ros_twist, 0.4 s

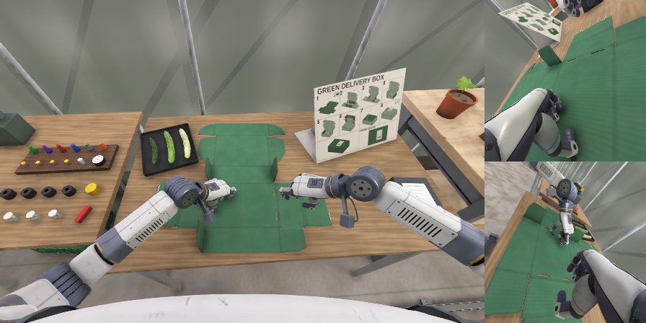R 418 -167 892, 6 12 -99, 38 91 14, 25, tips 17 19 107, 16 75 107, 6 44 74, -10 40 66, -21 39 60. L 461 73 799, 2 -2 -100, -64 77 -3, 25, tips 18 -19 106, 16 -74 108, 6 -44 74, -10 -40 66, -22 -39 60. Base. Head 0 53. Camera 121 0 1491, 61 0 -79, 0 -100 0

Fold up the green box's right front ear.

right_twist: {linear: {x: -0.143, y: -0.057, z: -0.140}, angular: {x: 0.00, y: 0.00, z: 0.20}}
right_gripper: {position: 0.025}
right_thumb: {thumb_x: 0.000, thumb_y: 0.000, thumb_z: 0.000}
right_index: {index_x: 0.000, index_y: 0.000, index_z: 0.000}
right_middle: {middle_x: 0.000, middle_y: 0.000, middle_z: 0.000}
right_ring: {ring_x: 0.000, ring_y: 0.000, ring_z: 0.000}
right_little: {little_x: 0.000, little_y: 0.000, little_z: 0.000}
left_twist: {linear: {x: 0.000, y: 0.000, z: 0.000}, angular: {x: 0.00, y: 0.00, z: 0.00}}
left_gripper: {position: 0.025}
left_thumb: {thumb_x: 0.000, thumb_y: 0.000, thumb_z: 0.000}
left_index: {index_x: 0.000, index_y: 0.000, index_z: 0.000}
left_middle: {middle_x: 0.000, middle_y: 0.000, middle_z: 0.000}
left_ring: {ring_x: 0.000, ring_y: 0.000, ring_z: 0.000}
left_little: {little_x: 0.000, little_y: 0.000, little_z: 0.000}
cmd_vel: {linear: {x: 0.000, y: 0.000}, angular: {z: 0.000}}
head: {pan: 0.00, tilt: 0.00}
